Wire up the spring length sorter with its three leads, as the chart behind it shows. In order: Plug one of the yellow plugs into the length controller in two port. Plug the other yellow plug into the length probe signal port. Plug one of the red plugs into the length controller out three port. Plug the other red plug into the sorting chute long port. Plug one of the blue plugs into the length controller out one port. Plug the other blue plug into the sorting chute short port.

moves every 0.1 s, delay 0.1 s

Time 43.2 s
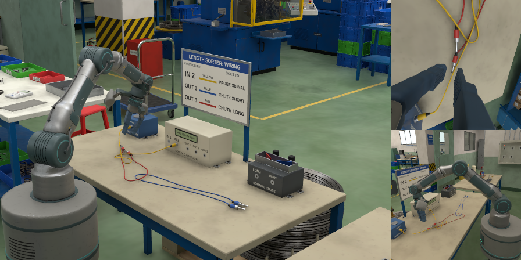C519 R424712853468594490410466471022e408611782

hold
R498502504500499499503
R496505511501499498500
R492512523501497496500
R491518530502496495500
R491529527502496495500
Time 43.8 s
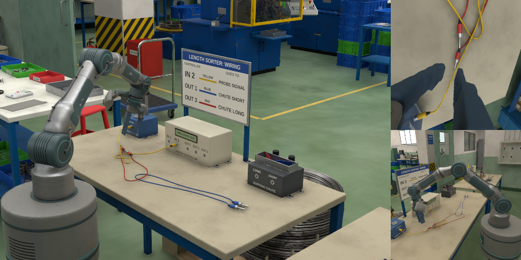C519 R422716860472595490410470468025e406616788

R494534518502497495500
R497529509
R499519502
R501510499
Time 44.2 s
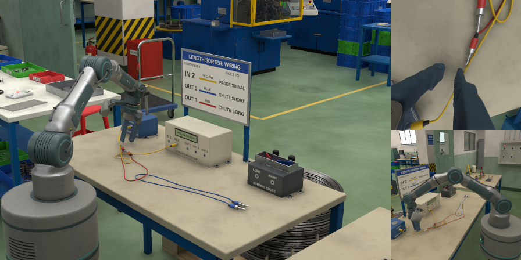C519 R420728867477597490410475465025e405623794

R500505498
R496502498501500500500
R492502496
R485502493
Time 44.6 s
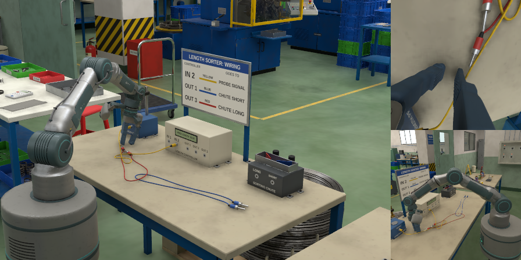C519 R420730867478597491410476464025e404622793

R479502491
R479502491
R484502492
R494502492
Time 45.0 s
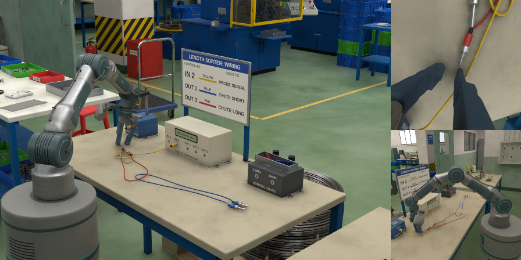C519 R414730864479597492409477464025e401619792

R499502489
R504502482
R508502475
R510502471
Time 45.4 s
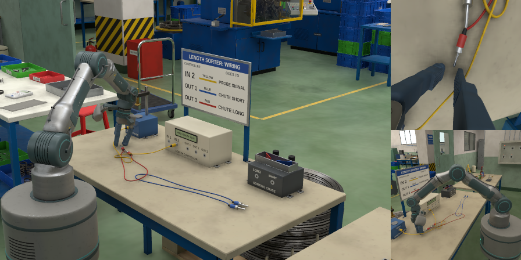C519 R414730860479597492410477463024e401615789

R510502471
R510502471
R510502473
R508502476
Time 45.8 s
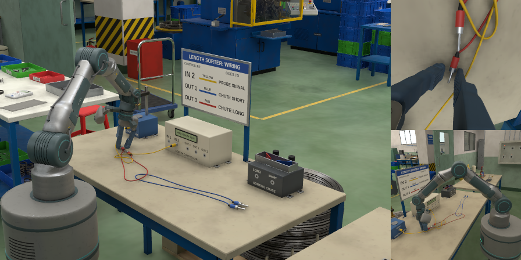C519 R418730851478597492410477463024e403610784

R505502482498501501493
R503501488497501506500
R502500493495501510500
R502501496496501508500
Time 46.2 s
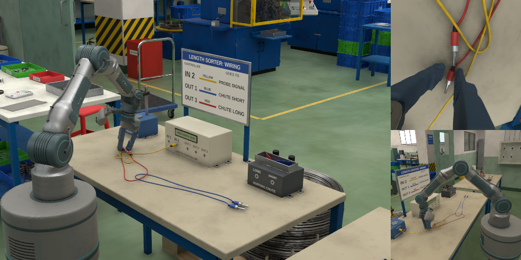C519 R419729846474596490411472464024e406611783

R501504496
R500505496
R501506496
R500503498499501501483
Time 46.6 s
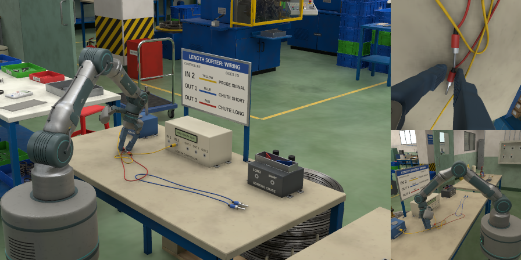C519 R420730845470595488412468465016e407612784

hold
hold
hold
hold
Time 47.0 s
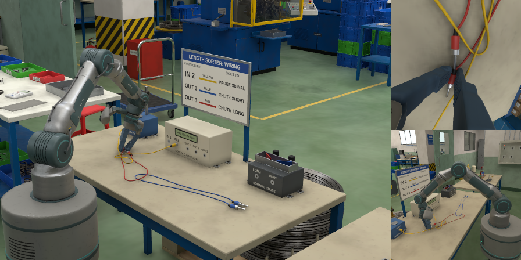C519 R420730845469594487412467466011e408613784

R499497498
R500490497
R502478495501502499500
R505466492501505498500
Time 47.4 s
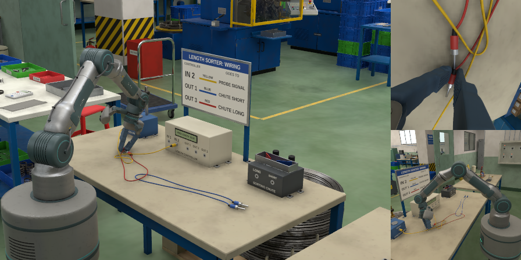C519 R420728845469594488412466466011e407611782

R510456484501511497500
R516453475501516496500
R523459464501518495500
R527469457500519495500
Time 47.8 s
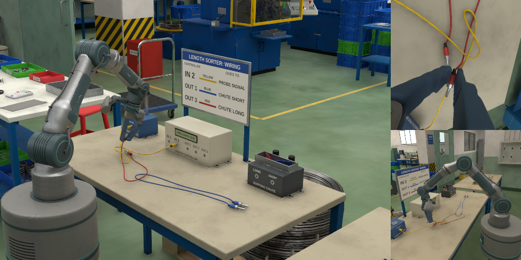C519 R425712837472596495406472482011e405597767

R532480453500519495500
R535488451500518495500
R539495452499518495500
R542498455498519494500
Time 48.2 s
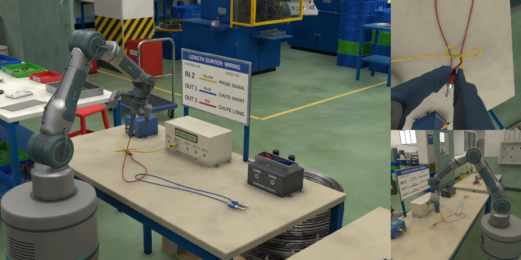C519 R439704818478598503403478507011e405589752

R546502459498519494500
R549504462498519494500
R552507466497519494500
R553509468497519494500
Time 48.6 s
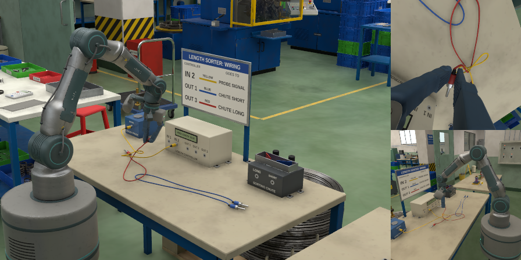C519 R458706802486599506407485535011e410588745

R554511471497518494500
R555512472497518495500
R555516477496519495500
R554519483496518495500
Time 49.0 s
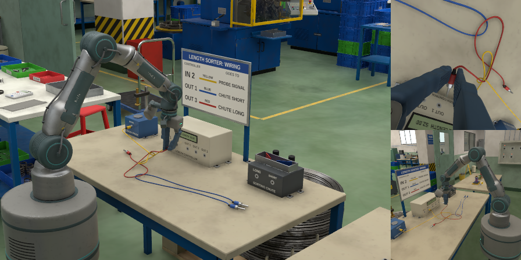C519 R481710790494600504419492559011e421593744

R544521494496515495500
R533520503497512496500
R520516508498507497500
R510510507
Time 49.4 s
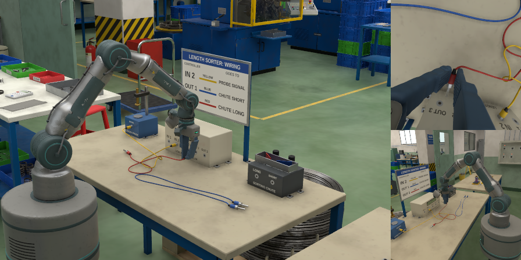C519 R498719788499600500433499574011e432602748

R503504504
hold
hold
hold
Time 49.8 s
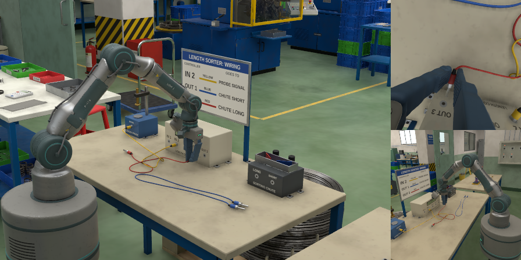C519 R499721790500600500433500575011e433603749

hold
hold
R499499500
hold
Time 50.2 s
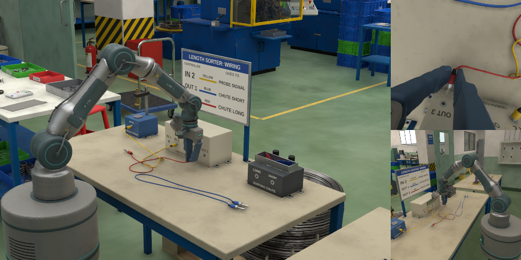C519 R499721790500600500433500575011e433603749

hold
R499498500
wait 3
R499499500
R501498501
R503498503
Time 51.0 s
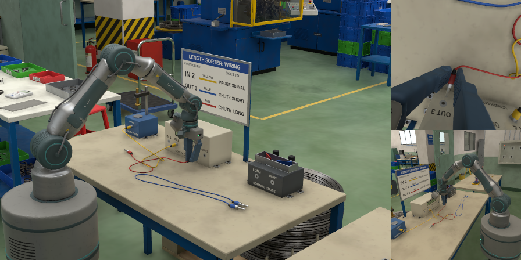C519 R499721790500600500433500575011e433603749

R504498503
R504498503500500501500
R504498502
R504498503499500500500
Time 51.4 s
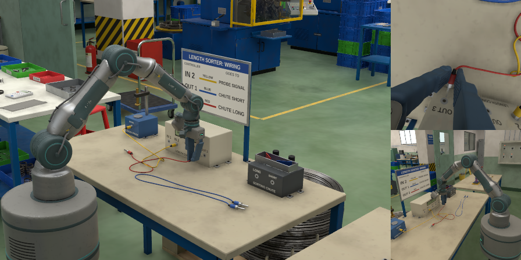C519 R502721792499600499433500575011e435605750

R503498503
R503498504
R503499503
R503499503
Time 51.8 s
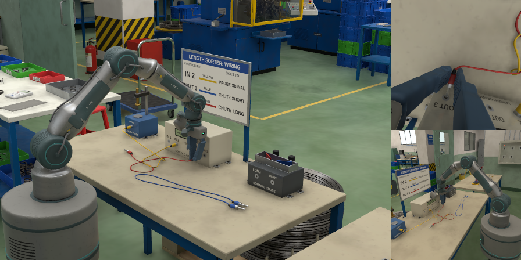C519 R503721793499600498433500575011e436606752

R503498504
R505498505
R504499504
R503499503
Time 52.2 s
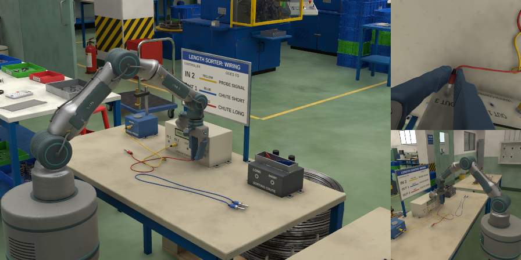C519 R505721795499600498433500575011e437608753

R503499504
R504499505
R504499505
R504498505
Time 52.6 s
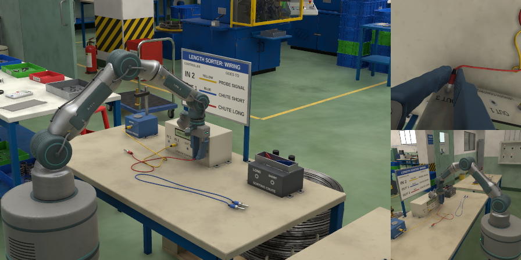C519 R507721796498600498434500575011e438609753

R506499506
R507499507
R508499508
R507499507
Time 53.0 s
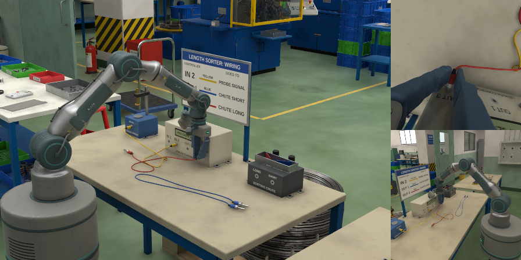C519 R508721797498600498434500575011e439611754

R505499506
R504499505
hold
R503499504
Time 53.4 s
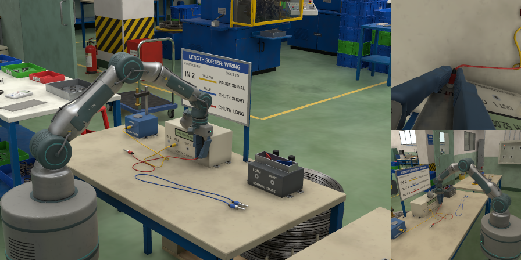C519 R509721798498600498434500575011e440612755

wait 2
R500499501
R498499499
R497499499
hold
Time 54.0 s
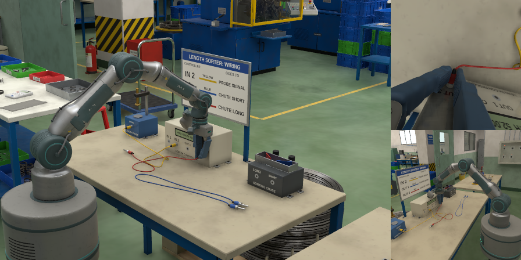C519 R509721798499600498434501575011e439611754

hold
R498499500
hold
hold
R498499500501500500511
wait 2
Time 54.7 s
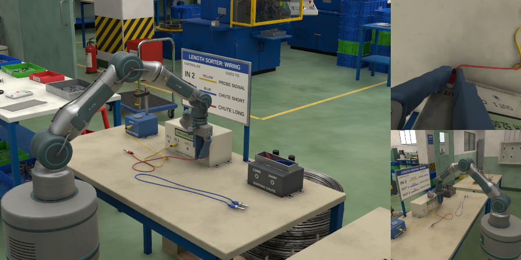C519 R509721798498600499434500575022e439611754

hold
R498495499
R497489499
R492480499
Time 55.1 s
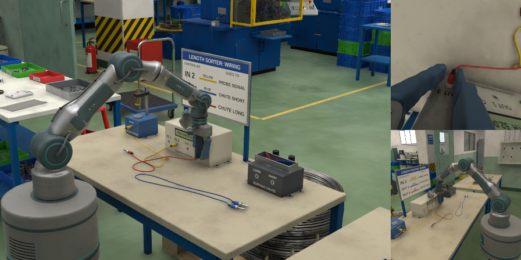C519 R509719798499600499434500575022e438610754

R486473499
R475471504501492501500
R460475515503479503500
R450484525504470504500
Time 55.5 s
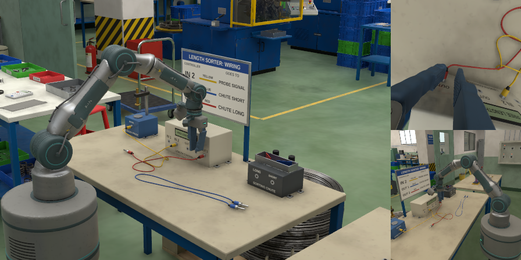C519 R499709800497600501424497565022e430602752

R446494531503468505500
R447501534503467506500
R447503535502467507500
R446503534502467508500
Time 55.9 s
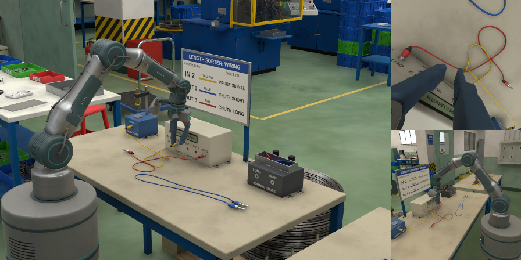C519 R477708814489599502404489524022e422599757

R445504534501467508500
R446504534500467508500
R446503534499467508500
R447503533499467507500
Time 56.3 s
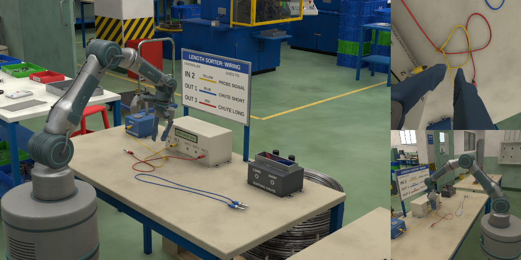C519 R456710828479598494405478477022e417602766

R447503532498467507500
R452503529498470506500
R460502524498475505500
R471501517498482504500
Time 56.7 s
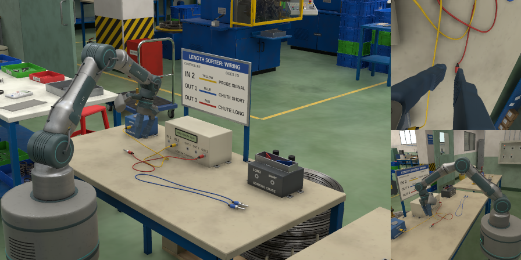C519 R436712840477595481425470441022e410607778

R481500511498489503500
R490500505499494502500
R496499501
hold
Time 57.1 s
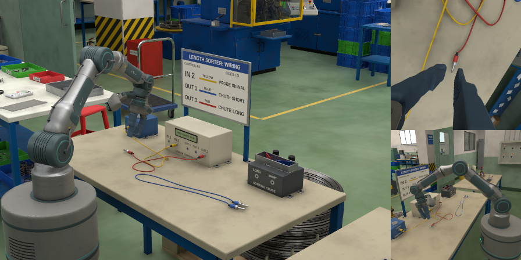C519 R431712843476594476433467433022e408610781

R500499499
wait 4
R500499499
hold
hold
R499501495500500500509
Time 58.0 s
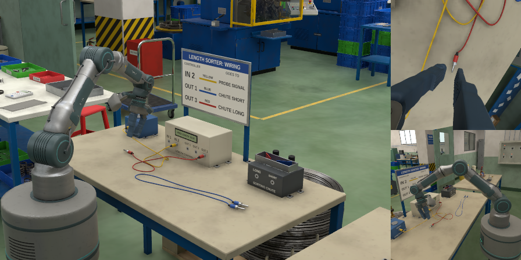C519 R431712843476594477433467434022e408610781

R499505490
R498513483500499500500
R498520478
R498526480
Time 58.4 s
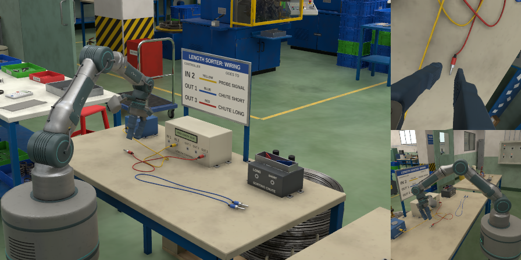C519 R431716838476594476434466433031e409608780

R498528486
R498523493
R499515497500500499486
R500508499
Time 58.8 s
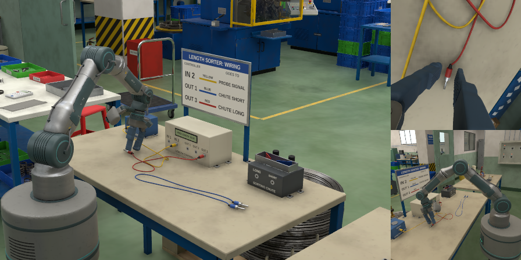C519 R430726834476594476434466433031e410610781

R500505499
R500503500
R500502500
R500502500
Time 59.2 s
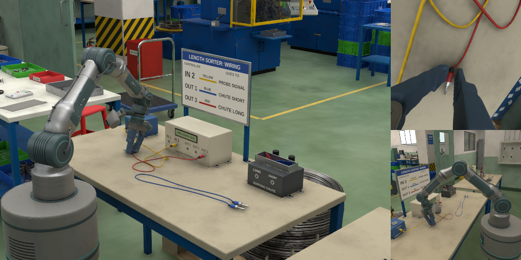C519 R430729833477594476434467433017e410611782

R500502500
R500502500
R500501500
hold
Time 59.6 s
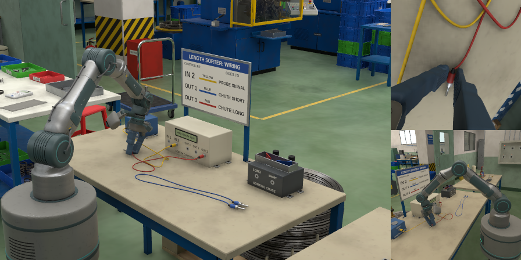C519 R431730834477594476434467433016e410612782

R500501500500500500484
hold
hold
hold
hold
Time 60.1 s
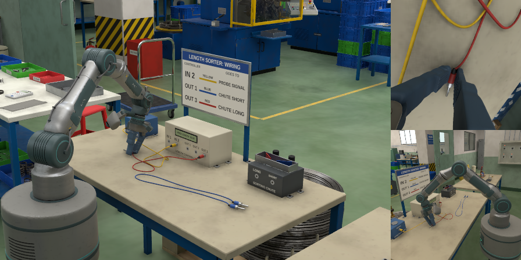C519 R431730834477594476434467433011e411612782

hold
hold
hold
R500495498
R501488496
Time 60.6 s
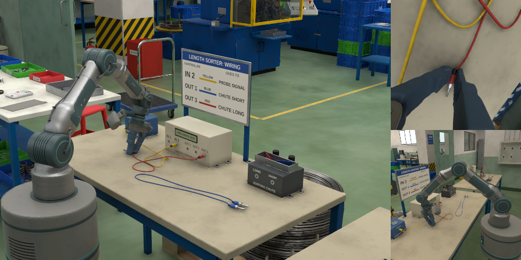C519 R431730834477594476434467433011e410612782

R505477490501502500500
R510468484501506499500
R519463472502512499500
R526464460502516498500
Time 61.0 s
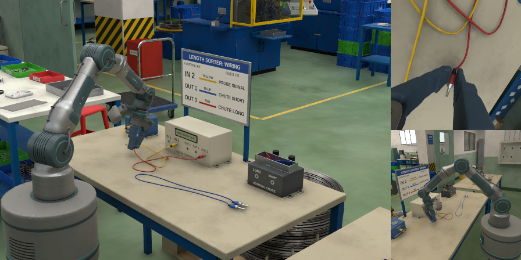C519 R435719828476595480428469438011e410604773

R533470451502518497500
R535476448501519497500
R536481447501519497500
R537483446500519496500
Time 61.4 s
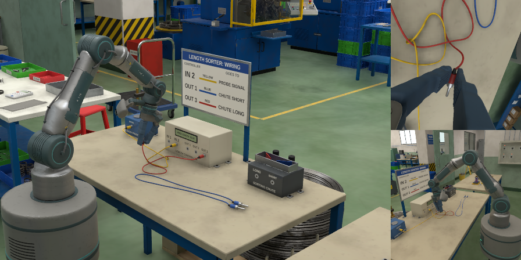C519 R449709807475596490413474459011e412593755

R538485447500518496500
R540488448500518496500
R543491449500519496500
R546495451500519495500
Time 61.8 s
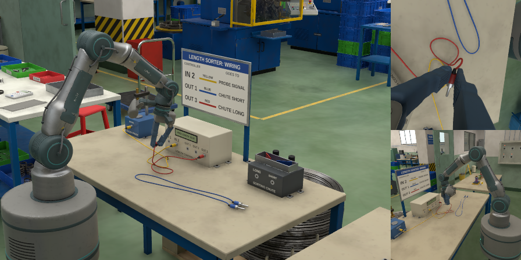C519 R466704786478598498404478484011e415589742

R549498454499519495500
R551502456499519495500
R553505458499519496500
R554507459499519495500
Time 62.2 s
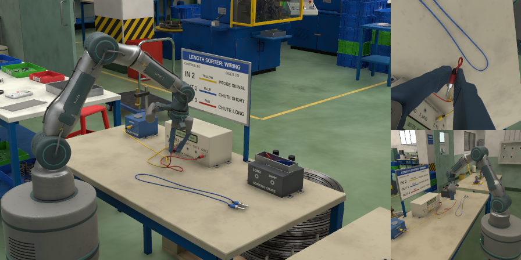C519 R487704768484599503402483511011e423591734

R555508460498518495500
R554508460498518495500
R554508460498519495500
R554507459498519495500
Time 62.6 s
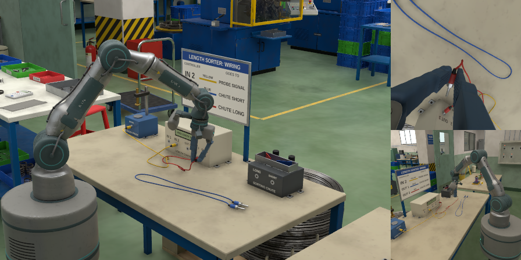C519 R509708751490599504408489537011e435598729

R555508459498519495500
R555509461497519496500
R556513466497519496500
R556517472497518496500
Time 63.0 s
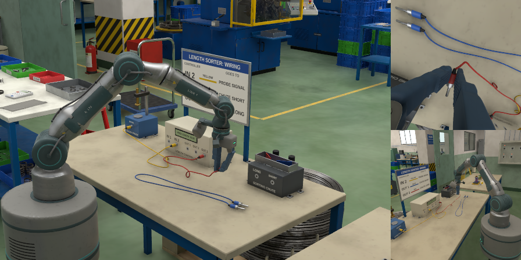C519 R532712736495600503421495561011e449610723

R548520485497516496500
R536521498498512496500
R522517507498507497500
R512511507
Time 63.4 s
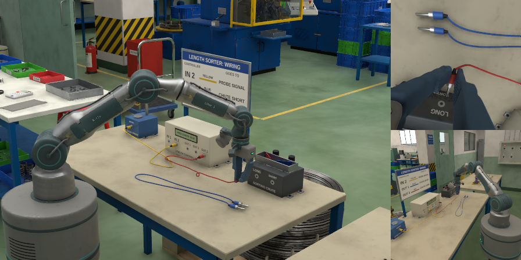C519 R548720733499600500433499574011e460624723

R504505504
hold
R499499501
hold
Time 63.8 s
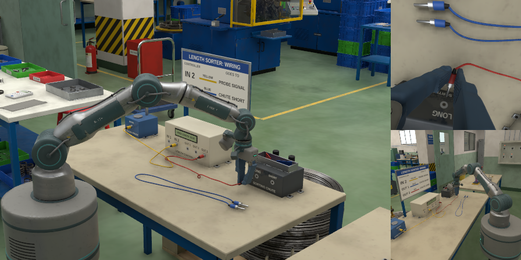C519 R550721734500600500433500575011e461625724

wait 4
R498498500
hold
R498498500
hold
hold
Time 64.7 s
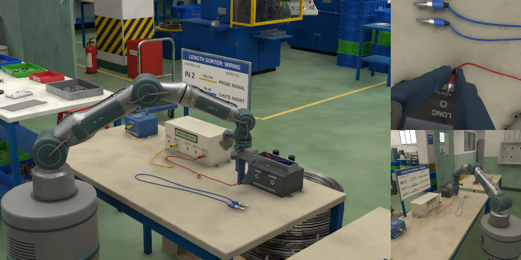C519 R550722734500600500433500575011e461625724

R499498500
R501498501
R503497503
R504497503
R504497503500500500500
R503497503
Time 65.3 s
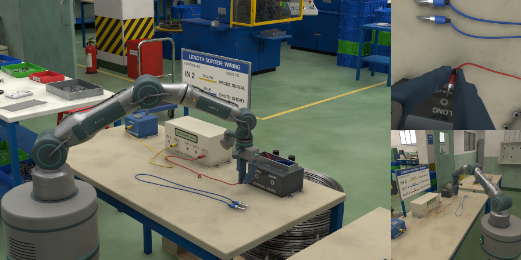C519 R551721736500600500433500575011e462628725

R503498504
R503498504
R503499503
R503498503
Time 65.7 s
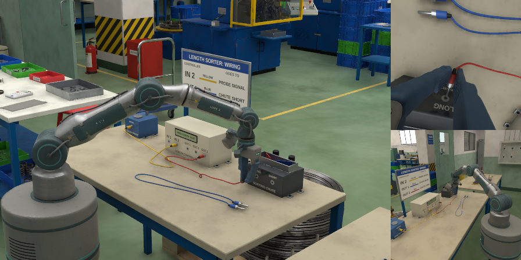C519 R553721737499600500433500575011e463630725

R503498503
R503498503
R503499504
R503499504
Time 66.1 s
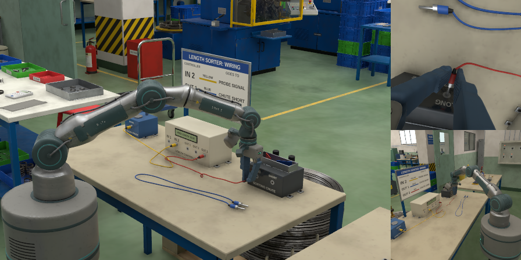C519 R555721739499600500433500575011e464632726

R503499504
R503499504
R504499505
R505499506
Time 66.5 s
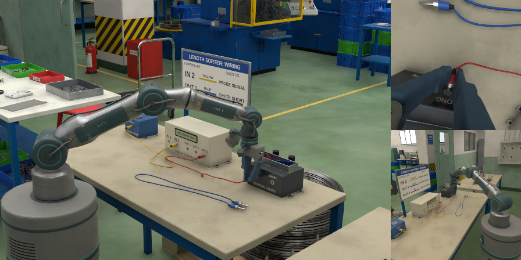C519 R556721740499600500434500575010e466635727

R505499505
R505499506
R507500507
R507500508
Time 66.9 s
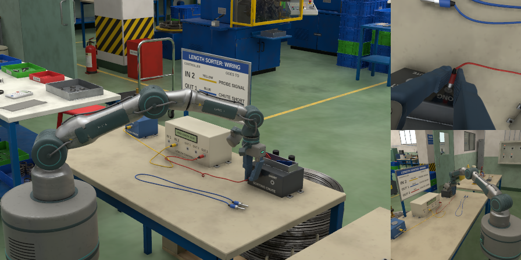C519 R558721741498600499434500575010e467638728

R507500508
R506500506
R504500505
hold
